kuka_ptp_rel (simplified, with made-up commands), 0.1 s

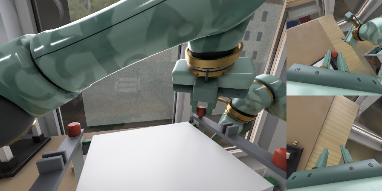R joints 103 69 -56 116 -140 124 144, 541 -351 129, 42 0 -91, 54 -81 25, 40. L joints 138 -14 -65 74 123 -113 89, 459 -199 284, 43 -37 -82, -65 -76 0, 20. Torso joints 151. Base. Head -10 15. Camera 250 -17 380, 95 -17 -26, -18 -98 0

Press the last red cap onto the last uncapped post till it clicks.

L: PTP_REL {A1 0.00, A2 0.07, A3 -0.04, A4 0.22, A5 0.02, A6 0.03, A7 0.14}
L: GRIP(0.0)
